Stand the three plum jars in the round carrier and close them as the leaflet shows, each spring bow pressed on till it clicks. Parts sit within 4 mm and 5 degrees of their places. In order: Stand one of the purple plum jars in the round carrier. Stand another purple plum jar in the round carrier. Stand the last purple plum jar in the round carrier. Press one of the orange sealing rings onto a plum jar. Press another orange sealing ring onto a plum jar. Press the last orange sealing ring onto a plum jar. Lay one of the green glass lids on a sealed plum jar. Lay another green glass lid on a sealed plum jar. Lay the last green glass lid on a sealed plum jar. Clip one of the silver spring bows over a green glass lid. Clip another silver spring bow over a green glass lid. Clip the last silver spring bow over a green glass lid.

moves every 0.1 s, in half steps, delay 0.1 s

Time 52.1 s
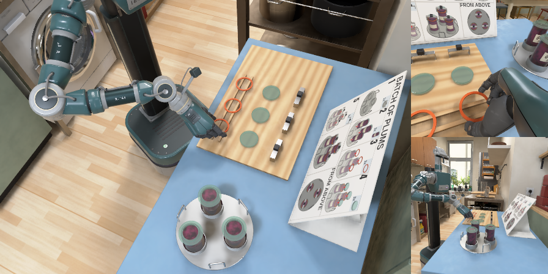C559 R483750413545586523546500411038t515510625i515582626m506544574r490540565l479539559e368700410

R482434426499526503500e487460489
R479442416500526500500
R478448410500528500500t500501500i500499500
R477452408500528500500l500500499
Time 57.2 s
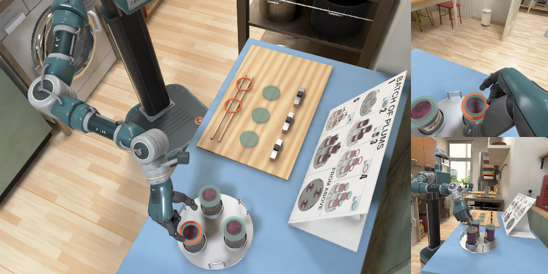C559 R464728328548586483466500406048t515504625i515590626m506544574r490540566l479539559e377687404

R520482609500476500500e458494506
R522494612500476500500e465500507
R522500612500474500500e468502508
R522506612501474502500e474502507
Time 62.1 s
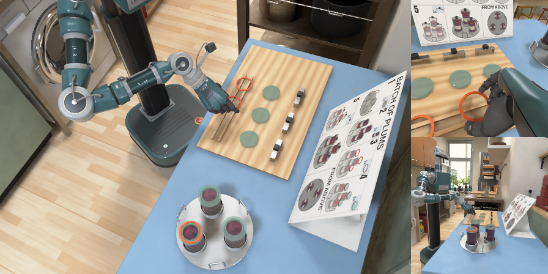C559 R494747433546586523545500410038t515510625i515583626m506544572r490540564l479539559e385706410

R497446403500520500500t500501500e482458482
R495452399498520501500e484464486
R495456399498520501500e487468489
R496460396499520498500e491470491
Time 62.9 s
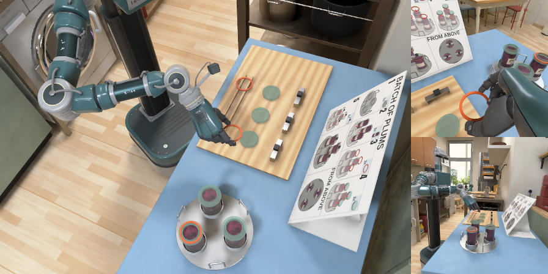C559 R493729391550586509518500402037t515511625i515583626m506544572r490540564l479539559e381692405

R496476392499520498500
R496478392499520498500e520482494
R494482393498522501500e522482495
R496484392498522501500e534484496
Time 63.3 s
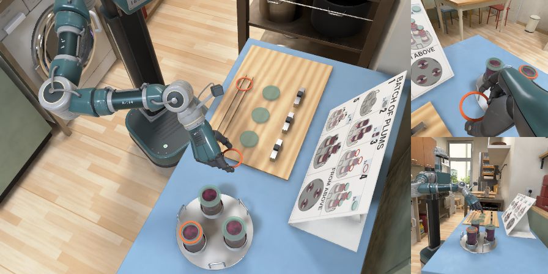C559 R492724368551586502504500400037t515511625i515583626m506544572r490540564l479539559e383689404

R498490393498520501500e542490498
R497494391499520498500e549492499
R495504395499522498500e555492501
R494514397497522499500
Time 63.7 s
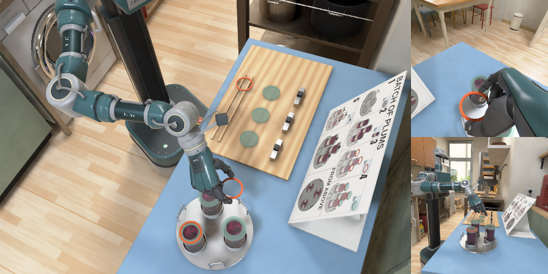C559 R491722345550586495490501401037t515511625i515583626m506544572r490540564l479539559e391686403

R496526419498518501500
R500536448498514501500
R501532475497510499500
hold
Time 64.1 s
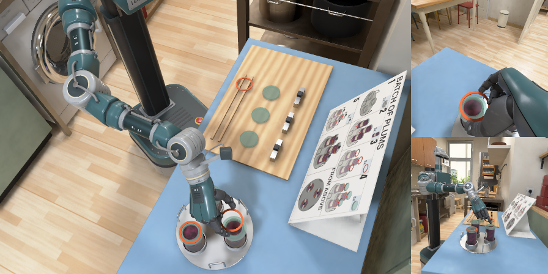C559 R490726328550586490478501402037t515511625i515583626m506544572r490540564l479539559e402686405

hold
hold
hold
R500500504
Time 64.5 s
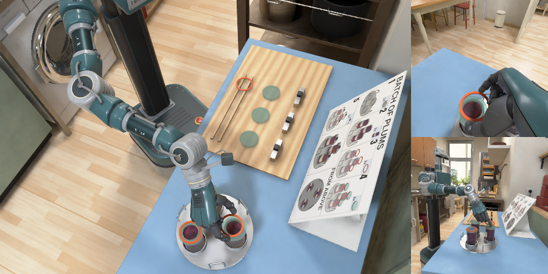C559 R490730326550586487475500403037t515511625i515583626m506544572r490540564l479539559e403687405

hold
hold
R500498504
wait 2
R503504505
R505510504
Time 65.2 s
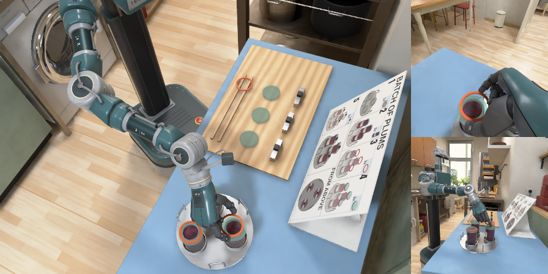C559 R491730326550586487475500403037t515511625i515583626m506544572r490540564l479539559e403687405

R505516504
R504518503
R502514504
R500510504
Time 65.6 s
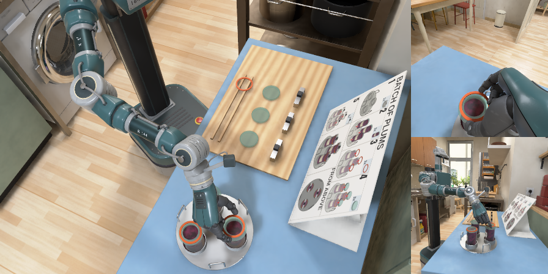C559 R491733327550586487475500403037t515511625i515583626m506544572r490540564l479539559e405688406

hold
hold
hold
hold
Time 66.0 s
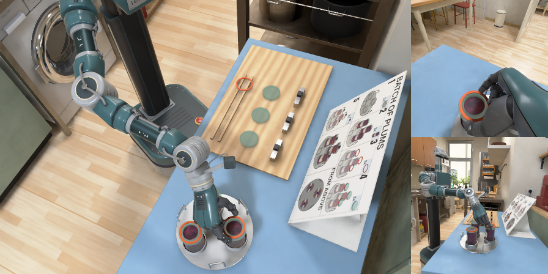C559 R491735327550586487475500403037t515511625i515583626m506544572r490540564l479539559e405689406

hold
Rt500499500i501500500m500500501
Rt500497500i500503500r500500501l500500501
Rt500495500i500505500m500500502r500500502
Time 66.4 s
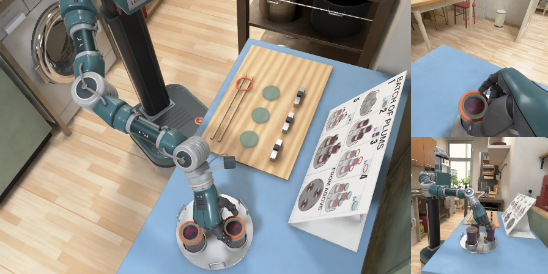C559 R491735327550586487475500403038t515510625i515583626m506544572r490540564l479539559e405689406

hold
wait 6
R499496503
hold
hold
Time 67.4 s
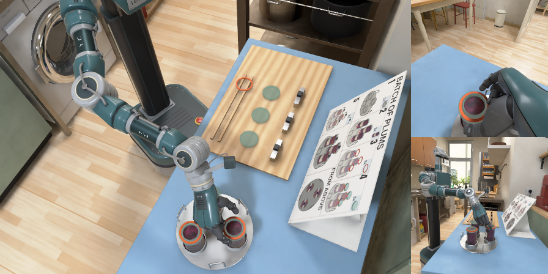C559 R491734327550586487475500403045t515506625i515588626m506544574r490540566l478539559e405689406

hold
R499476507500498500500t500498500i500502500
R498454519500494500500
R499442550500490500500
R500452583501486502500e445490490
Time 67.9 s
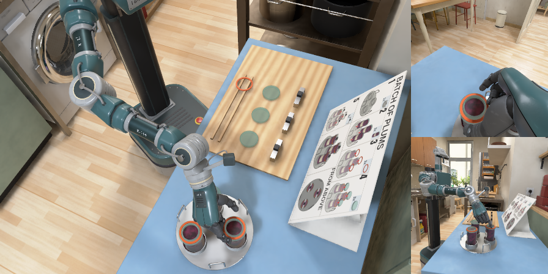C559 R491730328550586488477500403047t515504625i515589626m506544574r490540566l478539559e403688405

R502468607501482502500e437492492
R502482616501480502500
R502494621501480502500
R504498622501480502500
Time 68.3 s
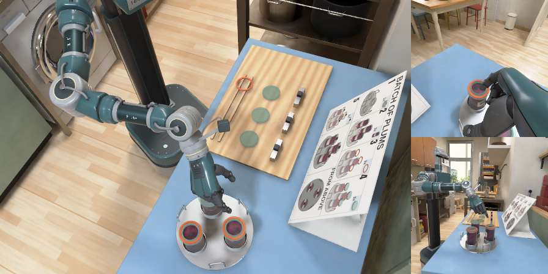C559 R491723347550586493487500401048t515504625i515590626m506544574r490540566l478539559e391686403

R504504622500480500500
R504508622502480499500
R504510620503480501500e481508503
R504512620501480502500e488506502
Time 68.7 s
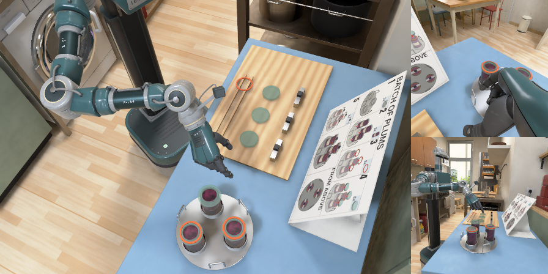C559 R492723368551586499499499400048t515504625i515590626m506544574r490540566l478539559e384689404

R505514619501482502500e495510503
R505516619501482502500e500518504
R505518619501480502500e507518505
R505522619501480502500e512520505
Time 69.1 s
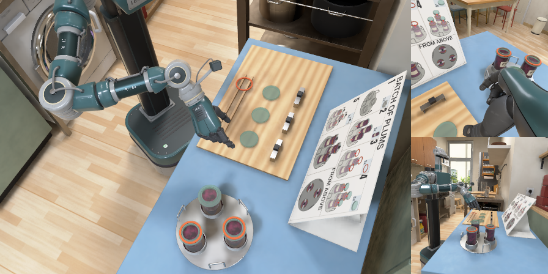C559 R492726395550586506513500401048t515504625i515590626m506544574r490540566l478539559e383691405

R507522618502480499500e517522507
R509524617500482500500e524526508
R509526617500482500500e530528509
R511530616501480502500
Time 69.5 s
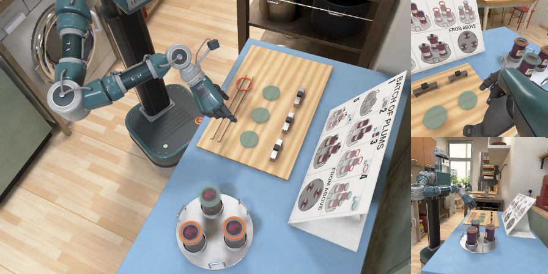C559 R494730418549586513526500404048t515504625i515590626m506544574r490540566l478539559e386696406

R512534613501480502500
R512538611501480502500
R517542606500482500500e546538523
R519546598500482500500e546536523
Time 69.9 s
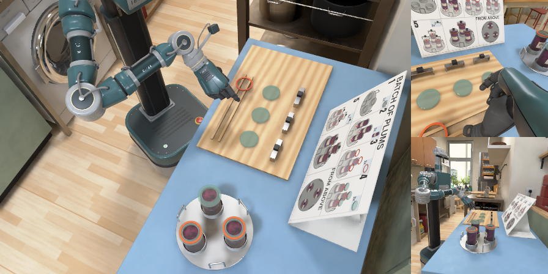C559 R496737441546587520539500408048t515504625i515590626m506544574r490540566l478539559e395703409

R520546573500486500500e536530522
R517542545500490500500
R509524522500494500500
hold
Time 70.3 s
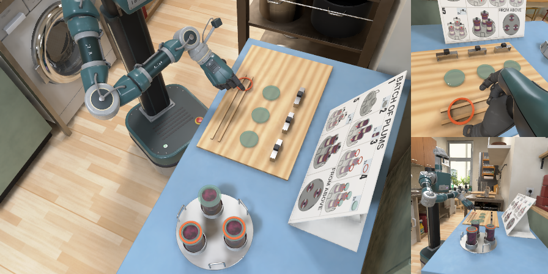C559 R499746457544587524548500412048t515504625i515590626m506544574r490540566l478539559e402709414

hold
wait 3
R503500501
hold
hold
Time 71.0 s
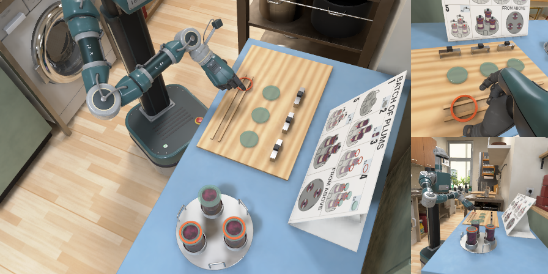C559 R500747457543587525549500413048t515504625i515590626m506544574r490540566l478539559e403710414

hold
R507510505
R516520510
R523532513500502500500
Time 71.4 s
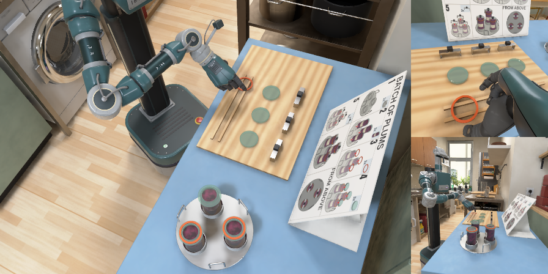C559 R501748458543587525549500413048t515504625i515590626m506544574r490540566l478539559e403710414

R523536513
R517534511
R511524508e508506507
R505512506
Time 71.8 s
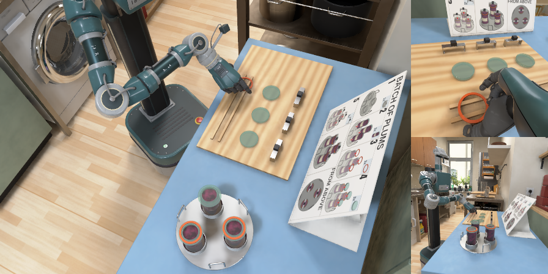C559 R505755460543587525549500413048t515504625i515590626m506544574r490540566l478539559e406715418

hold
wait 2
Rt500504500i500496500
hold
Rt500504500
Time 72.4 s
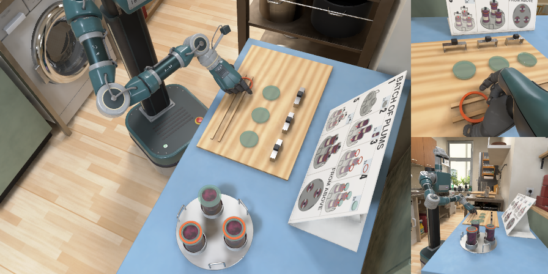C559 R505756460544587524548500413045t515505625i515588626m506544574r490540566l478539559e407715418

Rt500504500i500496500
Rt500504500i500496500
Rt500499500i501500500
Rt500501500i501500500m500500499r500500499
Ri500499500l501500499
Rr500500498
Rm500500501r500500501l501500500
R500488500r500500501
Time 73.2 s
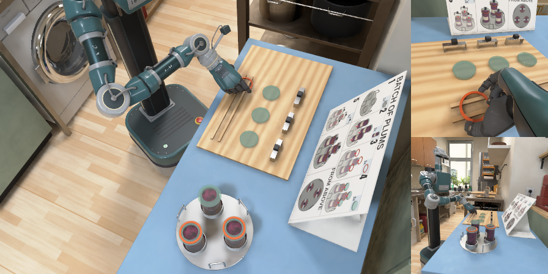C559 R505756460544587524548500413038t515510625i515583626m506544573r490540565l479539559e407715418

R499468498500502500500m500499500r499500500
R494448480500508500500m500500499r500500499l500500499
R488434455500514500500
R479432430500518500500t500501500m500500499r500500499e474458466
